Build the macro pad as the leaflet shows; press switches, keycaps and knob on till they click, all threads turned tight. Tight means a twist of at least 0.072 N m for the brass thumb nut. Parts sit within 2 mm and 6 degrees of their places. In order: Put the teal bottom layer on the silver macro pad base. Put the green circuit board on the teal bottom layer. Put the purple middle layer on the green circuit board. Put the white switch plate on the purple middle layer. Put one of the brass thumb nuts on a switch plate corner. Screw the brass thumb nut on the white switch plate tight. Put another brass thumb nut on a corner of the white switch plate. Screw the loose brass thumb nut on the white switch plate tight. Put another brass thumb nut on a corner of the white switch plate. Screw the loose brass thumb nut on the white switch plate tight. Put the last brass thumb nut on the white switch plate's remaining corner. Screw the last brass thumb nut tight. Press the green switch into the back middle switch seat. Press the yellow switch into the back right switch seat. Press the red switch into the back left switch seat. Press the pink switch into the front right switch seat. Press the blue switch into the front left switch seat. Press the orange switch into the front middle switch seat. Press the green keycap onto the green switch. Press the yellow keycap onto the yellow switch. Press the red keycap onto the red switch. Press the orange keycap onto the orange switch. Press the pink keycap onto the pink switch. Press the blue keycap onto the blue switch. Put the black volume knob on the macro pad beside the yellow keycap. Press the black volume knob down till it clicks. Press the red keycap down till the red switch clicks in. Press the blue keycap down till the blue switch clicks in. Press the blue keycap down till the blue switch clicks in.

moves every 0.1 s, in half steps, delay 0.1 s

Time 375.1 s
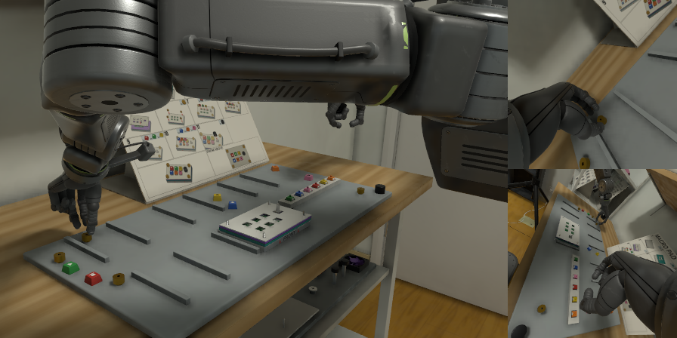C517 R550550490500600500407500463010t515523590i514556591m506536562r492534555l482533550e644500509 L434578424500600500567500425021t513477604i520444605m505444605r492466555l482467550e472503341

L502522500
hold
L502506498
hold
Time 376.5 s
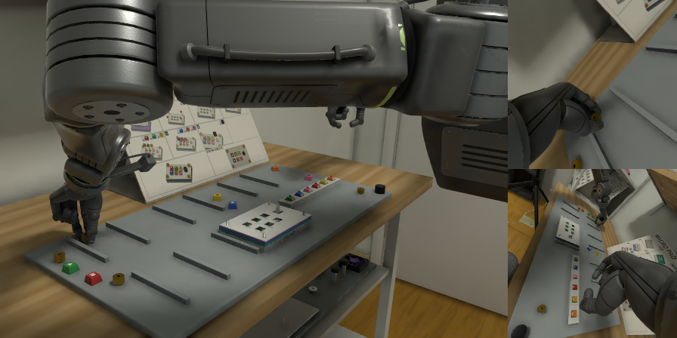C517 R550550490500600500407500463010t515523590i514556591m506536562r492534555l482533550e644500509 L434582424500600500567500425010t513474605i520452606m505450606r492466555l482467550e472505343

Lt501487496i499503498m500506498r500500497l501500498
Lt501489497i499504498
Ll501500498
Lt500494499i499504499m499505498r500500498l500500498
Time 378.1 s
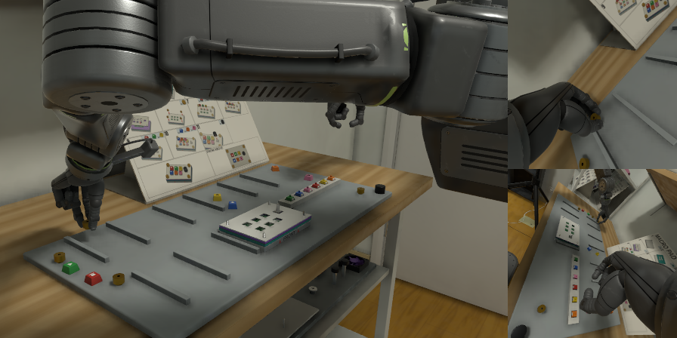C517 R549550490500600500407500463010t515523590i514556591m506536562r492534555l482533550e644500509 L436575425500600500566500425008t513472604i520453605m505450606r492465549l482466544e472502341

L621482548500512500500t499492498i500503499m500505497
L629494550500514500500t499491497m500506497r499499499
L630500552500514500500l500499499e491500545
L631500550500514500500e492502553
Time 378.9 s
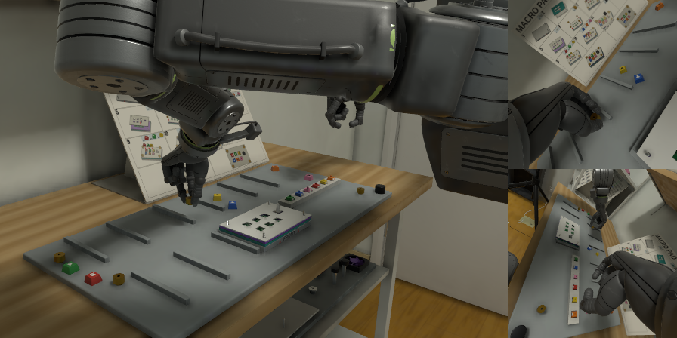C517 R549550490500600500407500463010t515523590i514556591m506536562r492534555l482533550e643500510 L477572442500600500554500416008t513472604i520453605m505450605r491464548l482465543e471501353

R427510467500484500500 L627498549500514500500
R414512463500480500500 L617502545500512500500
R410512460500480500500e380468517 L604504539500510498500e515512589
R423510467500484502500 L578510528500508498500
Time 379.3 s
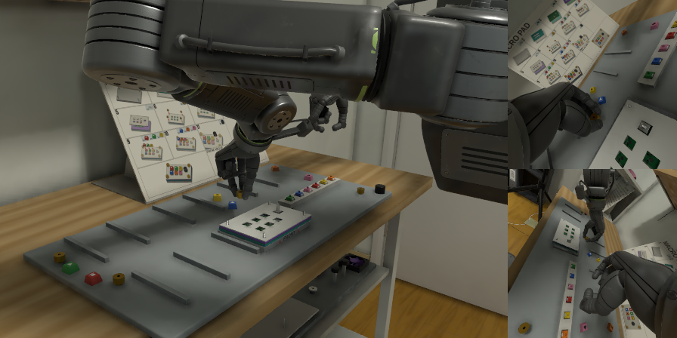C517 R538552485501600500411501455010t515523590i514556591m506536562r492534555l482533550e629495514 L499571450499600500548500412008t513472604i520453605m505450605r491464547l482465543e471503369

R444506473500488502500 L550512516
R469504484 L525512507
Lt499494499i499501500
Lr500500501l501500501
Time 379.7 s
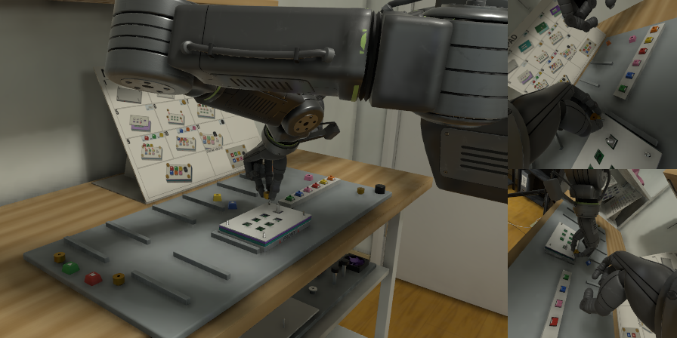C517 R527553481501600500415500448010t515523590i514556591m506536562r492534555l482533550e615492515 L510574454500600500545500411008t513472604i520453605m505450605r491464547l482465543e473505378

hold
Lt499493498m500505498
hold
hold
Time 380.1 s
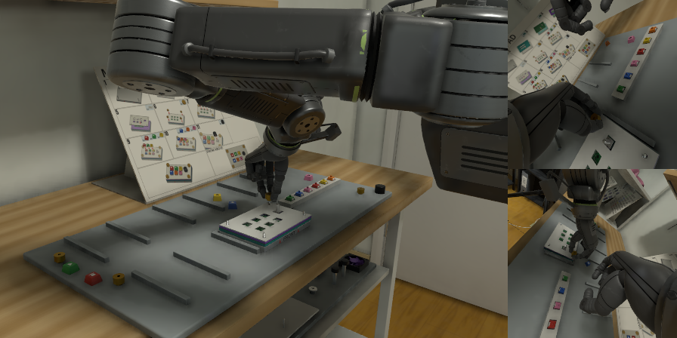C517 R527554481500600500415500447010t515523590i514556591m506536562r492534555l482533550e614492515 L510574454500600500545500411009t512473605i520453606m505451605r491464548l482465544e473505379

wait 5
L500500498
L502502498
hold
L500504498
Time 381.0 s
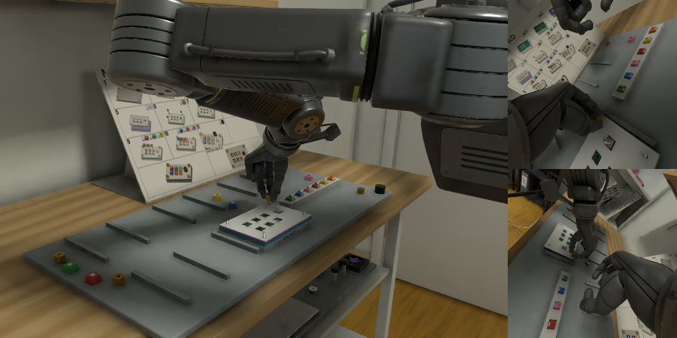C517 R527554481500600500415500448010t515523590i514556591m506536562r492534555l482533550e614492515 L510574455500600500545500411009t512473605i520453606m505450605r491464548l482465544e473505379

L500504498
L500506498
L500508498
hold
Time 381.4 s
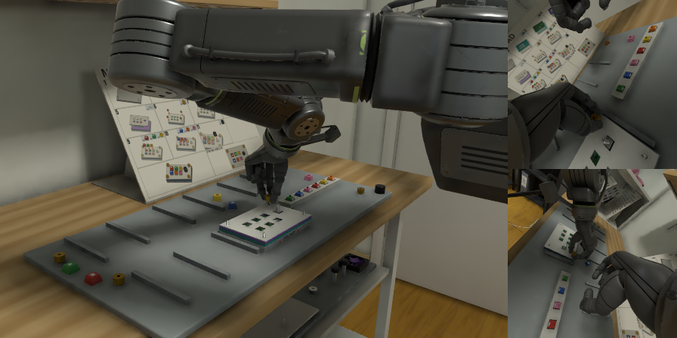C517 R527554481500600500415500448010t515523590i514556591m506536562r492534555l482533550e614492515 L510575455500600500545500411009t512473605i520453606m505450605r491464548l482465544e473506379

L500504498
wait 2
Lt500496499i500502499m499502499r500500501l500500501
Lt500504500i503497500m498496500r500500502
Lt501505500i503496500m497496500l500501502
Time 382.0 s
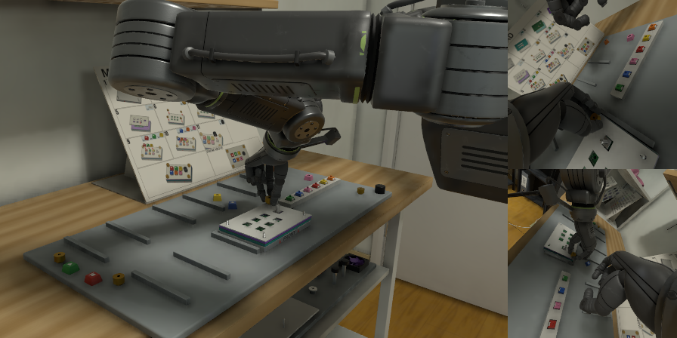C517 R527554481500600500415500448010t515523590i514556591m506536562r492534555l482533550e614492515 L510576455500600500545500411009t512473605i520453606m505450605r492464549l482465544e474506379

Lt502504500i502496500m497498500r500501502
Lt504502500i499496500m496501500l501500502
Lt504500500i497497500m497502500r500500502
Lt503498500m498503500
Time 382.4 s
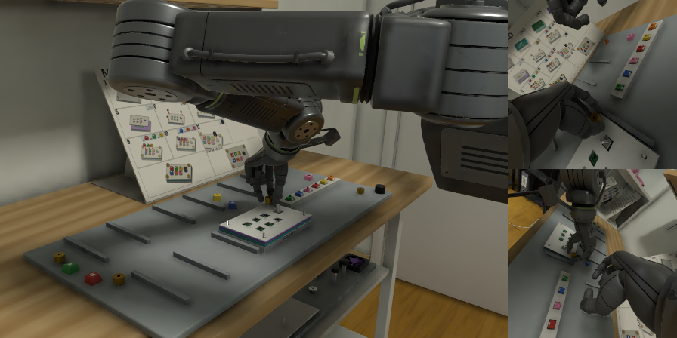C517 R526554481500600500415500447010t515523590i514556591m506536562r492534555l482533550e614492515 L510576455500600500545500411017t515477605i522448606m500448605r492465551l482466546e474506379

Lt501494499i497502499m501504499r500500501l500500501
Lt498489498i497507499m503507498
Lt497487498i497510499m504508498r500500501
Lt495491498m503505499r500500501
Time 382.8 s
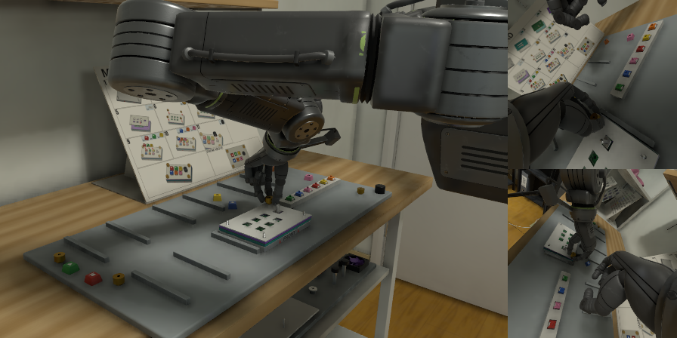C517 R527554481500600500415500447010t515523590i514556591m506536562r492534555l482533550e614492515 L510576455500600500545500411008t516472604i518450605m501453604r492465552l482466547e474506379

Li500507498m502503499
Lm502503499
Lt496491497i501507498m502503498
Lt496490497i501507498m502503498
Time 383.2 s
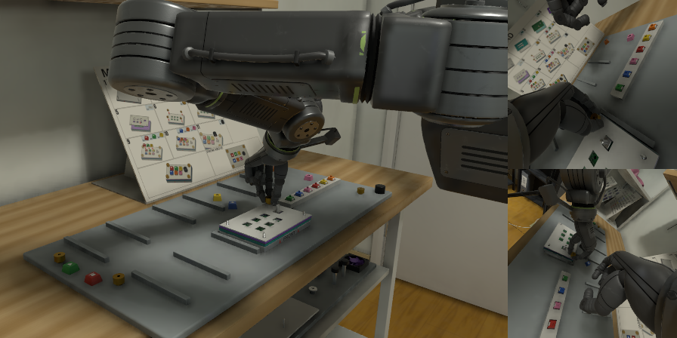C517 R527554481500600500415500448010t515523590i514556591m506536562r492534555l482533550e614492515 L510576455500600500545500411008t514472605i518452605m504452606r492465553l482466547e474506379

R501498496 Li501507498m502503498
Lt497489497i500507498m502504498l500500501
Li500507498m502504498
hold
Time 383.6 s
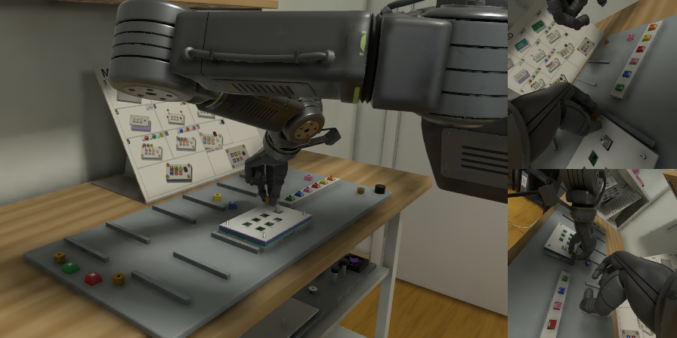C517 R527553481500600500415500447010t515523590i514556591m506536562r492534555l482533550e614492515 L510576455500600500545500411008t510473605i520455605m507450606r492465553l482466548e474506379

Lt499500500i502500501m501498500
Lt499503500i504498501m500496500
Lt499504500i505497501m499495500
Lt502503500i502496500m497497500
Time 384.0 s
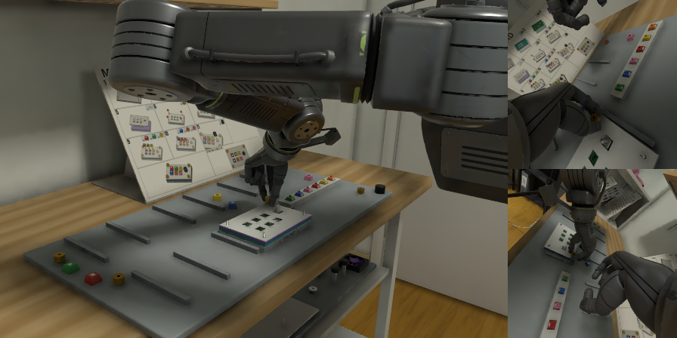C517 R527553481500600500415500447010t515523590i514556591m506536562r492534555l482533550e614492515 L510576455500600500545500411011t508474605i523455606m508447606r492465553l482466548e474506379

Lt505502500i499494500m494500500
Lt509501500i495493500m493504500
Lt508500500i495494500m494505500
Lt505496499i495499499m497505499
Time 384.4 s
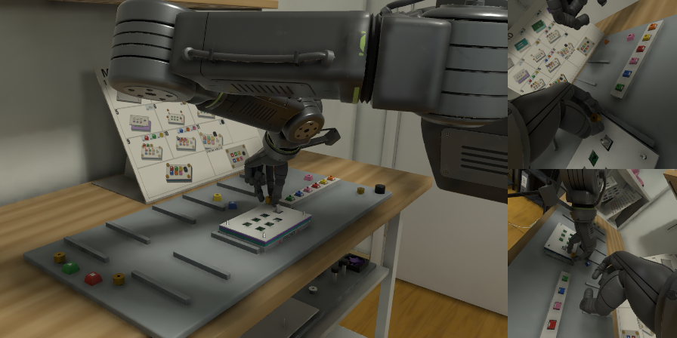C517 R527553481500600500415500447010t515523590i514556591m506536562r492534555l482533550e614492515 L510576455500600500545500411017t514477605i522448606m501447606r492465553l482466548e474506379

Lt500491499i496505499m501506499
Lt498487498i497509498m504508498
Lt495490498i498509498
Lm503504499
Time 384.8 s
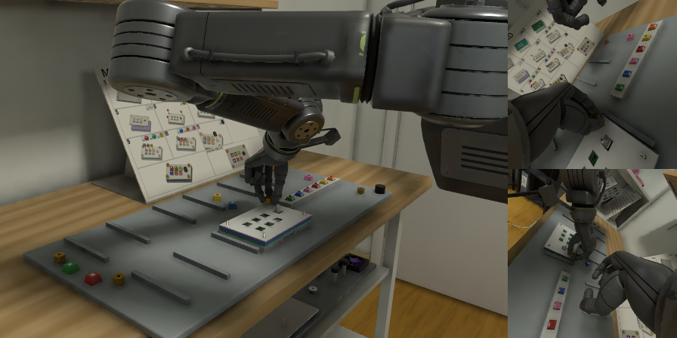C517 R527553481500600500415500448010t515523590i514556591m506536562r492534555l482533550e614492515 L510576455500600500545500411007t516471605i517451605m502453605r492465553l482466548e474506379

Lt495492497i500507498m502503498
Li501507498
Lt496490497i501507498m502504498
Lt496490497i501507498m502504498
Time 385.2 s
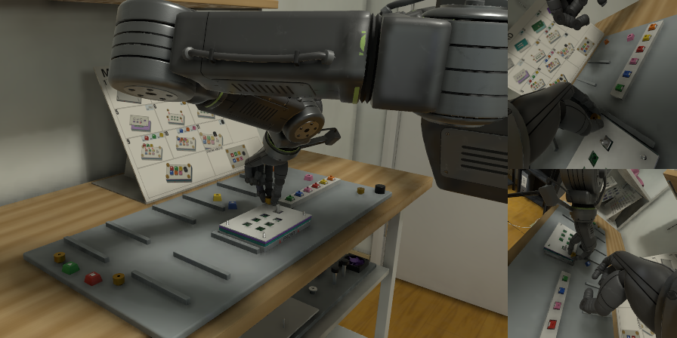C517 R527553481500600500415500448010t515523590i514556591m506536562r492534555l482533550e614492515 L510576455500600500545500411008t513473605i518453605m504451606r492465553l482466548e474506379

Li501507499m502504498
Lt497489497i500507499m502504498
Li500507499
Lt499500500i502501500m501499500
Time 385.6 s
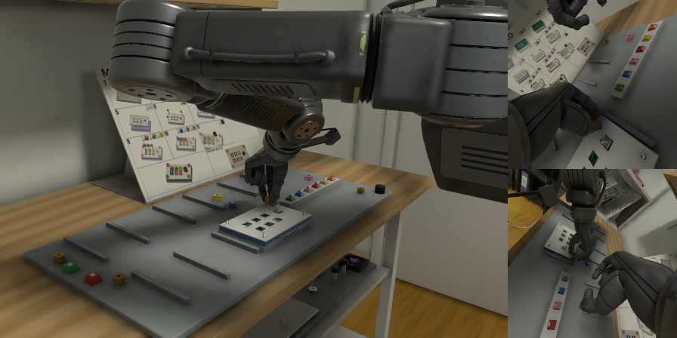C517 R527553481500600500415500448010t515523590i514556591m506536562r492534555l482533550e614492515 L510576455500600500545500411008t509473605i520455606m508449606r492465553l482466548e474506379

Lt499502500i504499500m500497500
Lt499504500i505497500m499495499
Lt500503500i504496500m498497499
Lt504503500i500495500m495499500
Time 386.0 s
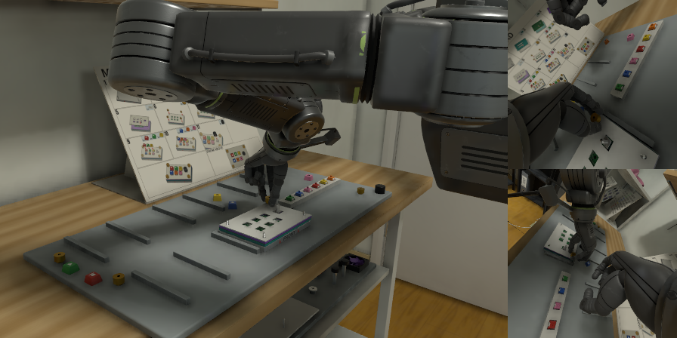C517 R527553481500600500415500447010t515523590i514556591m506536562r492534555l482533550e614492515 L510576455500600500545500411013t508475605i524454606m508446605r492465553l482466548e474506379

Lt507501500i496494500m493503500
Lt509500500i494494500m493504500
Lt506497500i495497500m496505500
Lt502493499i496502499m500506499
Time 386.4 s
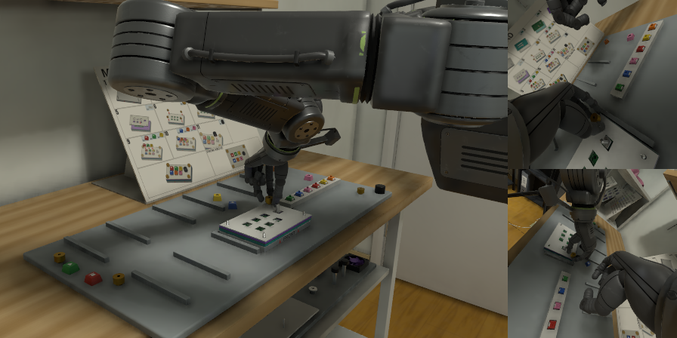C517 R527553481500600500415500447010t515523590i514556591m506536562r492534555l482533550e614492515 L510576455500600500545500411017t515477605i521448606m500448605r492465553l482466548e474506379

Lt498488498i497507499m503508499
Lt497487497i498509498m504508498
Lt495491498i499508498m503504499
hold
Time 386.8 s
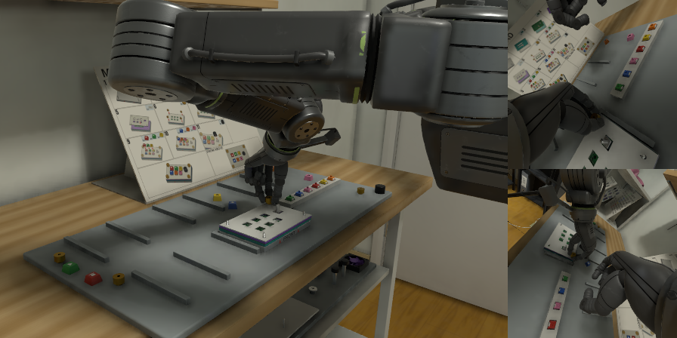C517 R527553481500600500415500447010t515523590i514556591m506536562r492534555l482533550e614492515 L510576455500600500545500411007t516471605i517451606m502453606r492465553l482466548e474506379

Li500507498m502503498
Lt496491497i501507498m502503498
Lt496490497m502503498
Li501507499m502504498
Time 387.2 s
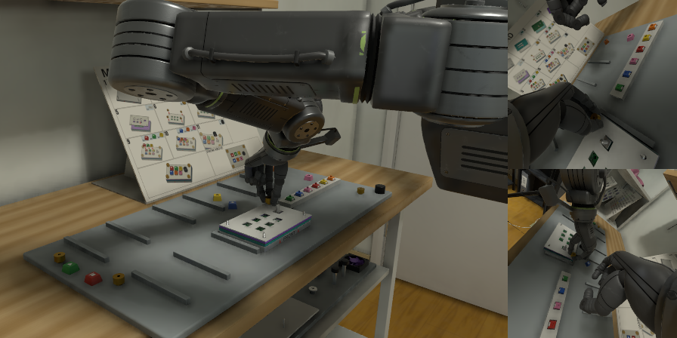C517 R527553481500600500415500448010t515523590i514556591m506536562r492534555l482533550e614492515 L510576455500600500545500411008t512473605i518453605m504451606r492465553l482466548e474506379

Lt498489497i500507499m502504498
Li500507498m502504497
Lt499488497i499507498
Lt499501500i503499500m501498500
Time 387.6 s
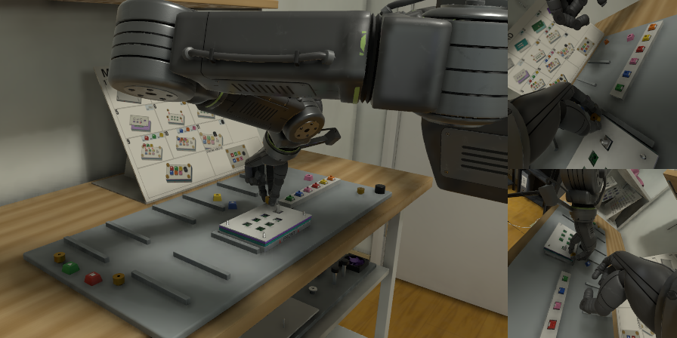C517 R527553481500600500415500448010t515523590i514556591m506536562r492534555l482533550e614492515 L510576455500600500545500411007t509473605i520456606m508449606r492465553l482466548e474506379

Lt499504500i505497500m499495500
hold
Lt503503500i502496500m496498500
Lt506502500i498494500m494501500
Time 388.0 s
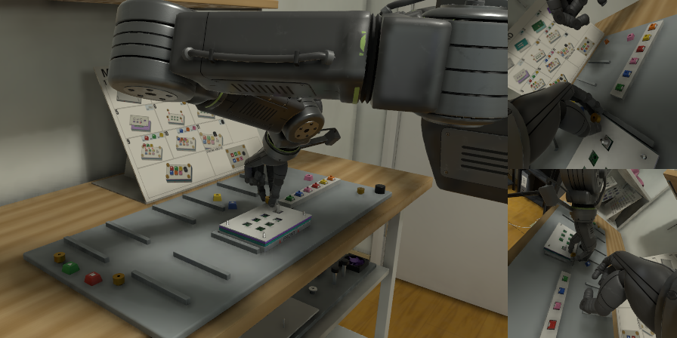C517 R527553481500600500415500447010t515523590i514556591m506536562r492534555l482533550e614492515 L510576455500600500545500411014t507476605i525454606m507445605r492465553l482466548e474506379

Lt509500500i495493500m493504500
Lt507498500i495495500m495505500
Lt504495499i496500500m498506499
Lt500491498i496506499m502507498
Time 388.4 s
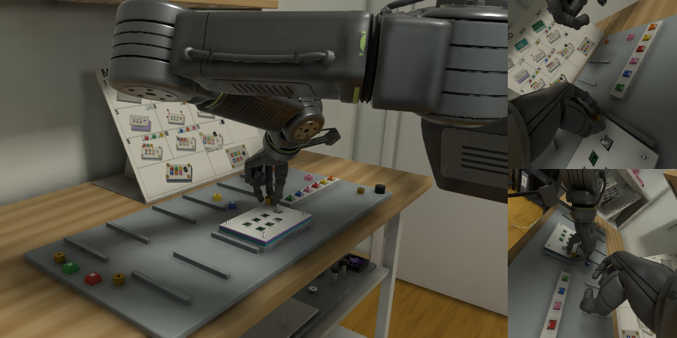C517 R527553481500600500415500447010t515523590i514556591m506536562r492534555l482533550e614492515 L510576455500600500545500411015t516476605i520447606m500449606r492465553l482466548e474506379

Lt498488498i497509499m504508498
Lt495491498i498509498m503505499
Lm502503499
Li500507498
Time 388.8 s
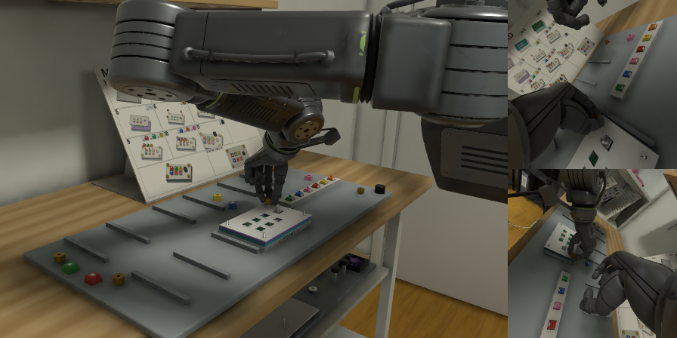C517 R527553481500600500415500447010t515523590i514556591m506536562r492534555l482533550e614492515 L510576455500600500545500411007t515472605i517451606m503453606r492465553l482466548e474506379

Lt496491497i501507498m502503498
Lt496490497i501507498m503503498
Lt496490497i501507498
Lt497489497i500507498m502504498
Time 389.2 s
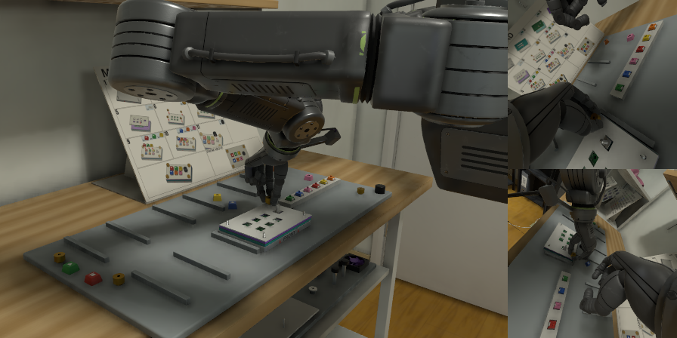C517 R527553481500600500415500448010t515523590i514556591m506536562r492534555l482533550e614492515 L510576455500600500545500411008t512472605i519453606m505450606r492465553l482466548e474506379

Lt498489497i500507498m502504498
Li500507499
Lt499500500i502500501m501499500
Lt499503500i504498500m500496500
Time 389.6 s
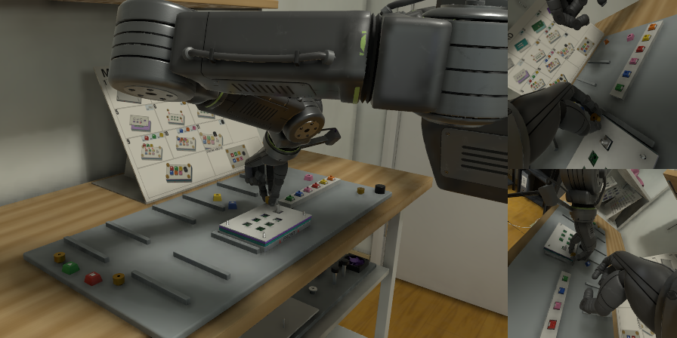C517 R527553481500600500415500448010t515523590i514556591m506536562r492534555l482533550e614492515 L510576455500600500545500411007t508473605i521456606m508449606r492465553l482466548e474506379

Lt499504500i505497500m499495500
Lt501503500i503496500m497497500
Lt505502500i500495500m495500500
Lt508501500i496494500m493503500
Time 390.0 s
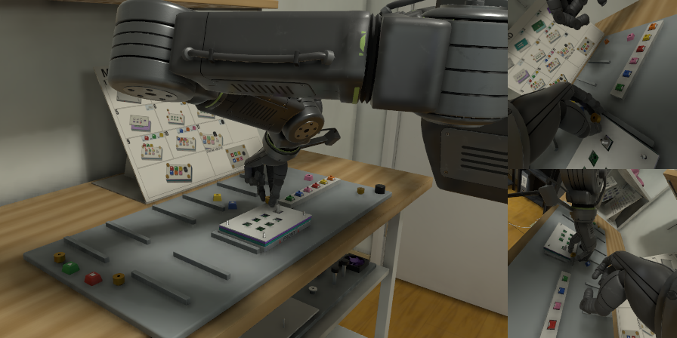C517 R527553481500600500415500447010t515523590i514556591m506536562r492534555l482533550e614492515 L510576455500600500545500411015t508476605i525453606m506445606r492465553l482466548e474506379

Lt509500500i495494500m494505500
Lt505497499i495498499m497505499
Lt501492499i496503499m500506499
Lt498488498i497508499m503508498
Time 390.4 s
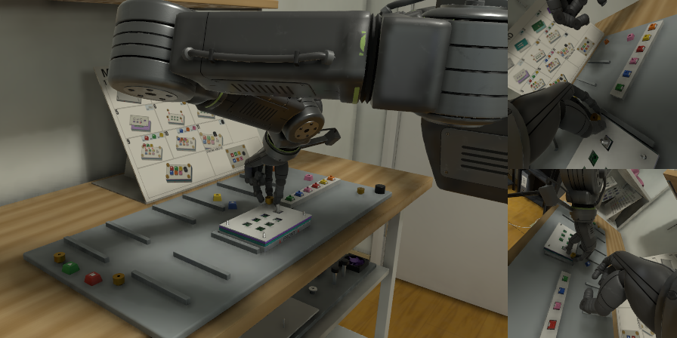C517 R527553481500600500415500447010t515523590i514556591m506536562r492534555l482533550e614492515 L510576455500600500545500411014t517476605i519448605m500450605r492465553l482466548e474506379

Lt497488498i498508499m503507498
Lt495492498i499507499m503504499
Li500507498
Lt495492497i500507498m502503498
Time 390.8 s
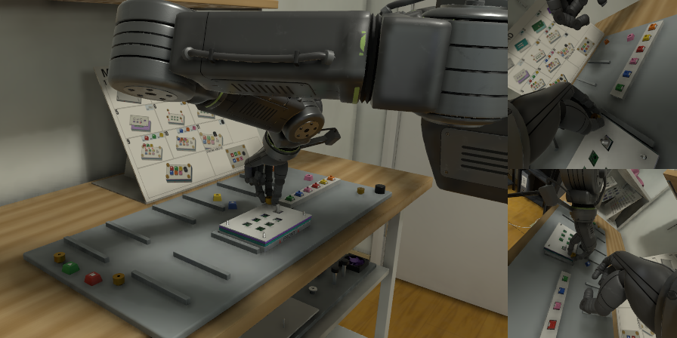C517 R527553481500600500415500448010t515523590i514556591m506536562r492534555l482533550e614492515 L510576455500600500545500411007t515472605i517451606m503452606r492465553l482466548e474506379

Lt496491497i501507498m502503498
Lt496490497i501507498m502504498
Li501507498m502504498
Lt497489497i500507498m502504498
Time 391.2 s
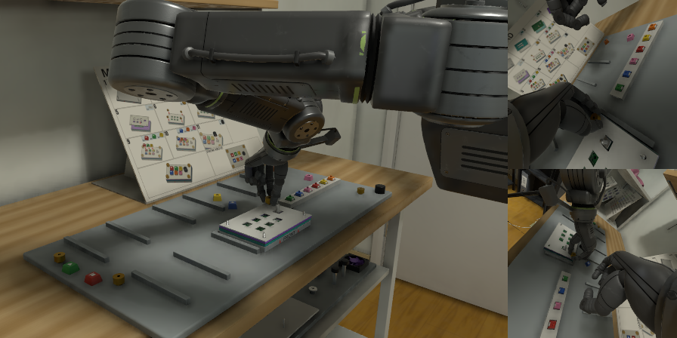C517 R527553481500600500415500447010t515523590i514556591m506536562r492534555l482533550e614492515 L510576455500600500545500411008t511473605i520454606m505450606r492465553l482466548e474506379

hold
Li499506499m501505498
Lt499502500i503499501m501498500
Lt499504500i505497500m500495499
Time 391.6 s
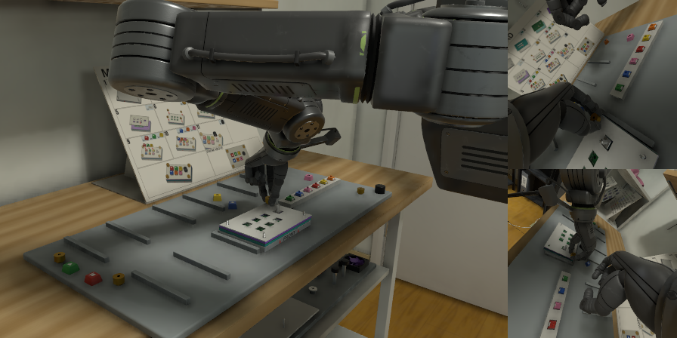C517 R527553481500600500415500447010t515523590i514556591m506536562r492534555l482533550e614492515 L510576455500600500545500411007t508472605i521456606m508449606r492465553l482466548e474506379

Lt500504500m498496499
Lt503503500i501495500m496498500
Lt507502500i497493500m493502500
Lt509500500i495493500m493504500
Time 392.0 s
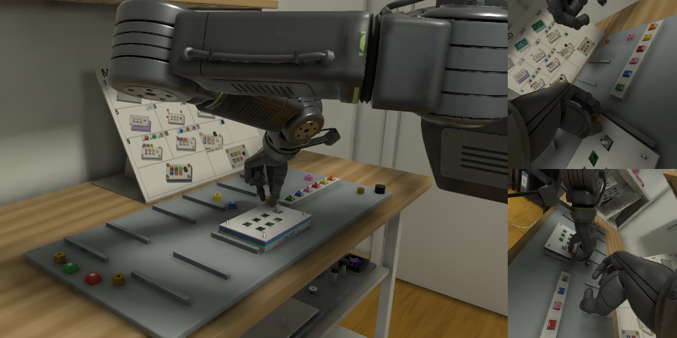C517 R527553481500600500415500447010t515523590i514556591m506536562r492534555l482533550e614492515 L510576455500600500545500411016t509477605i525452606m506445605r492465553l482466548e474506379

Lt507498500i495496500m495505500
Lt503494499i496501499m499505499
Lt499489498i497506499m503507499
Lt497487498i497509499m504508498
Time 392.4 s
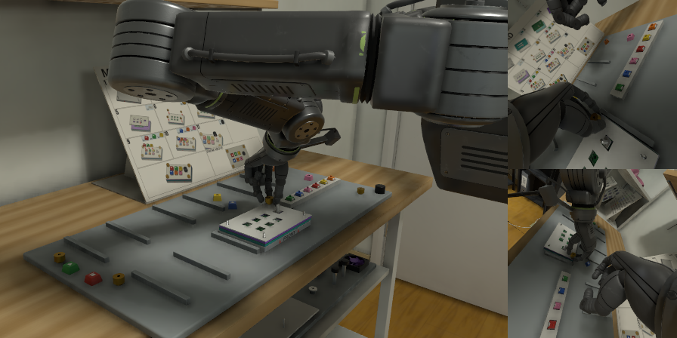C517 R527553481500600500415500447010t515523590i514556591m506536562r492534555l482533550e614492515 L510576455500600500545500411012t517474604i519448605m500451605r492465553l482466548e474506379

Lt495491498i498508499m503505499
Lm502504499
Lt495492497i501507498m502504498
Lt495491497i501507498m502504498
